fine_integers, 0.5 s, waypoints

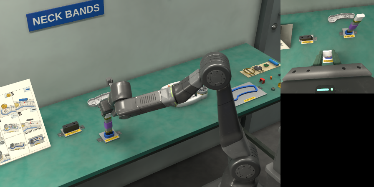R 512 360 932, 59 0 -81, 0 -100 0, 29. Base. Camera -733 936 1974, 71 -42 -57, -51 -86 0
51172,36008,93233,-29857,63,-9667,2923,0,0,0

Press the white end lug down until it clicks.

51182,36006,93687,-29994,59,-9436,1926,3,9,-5
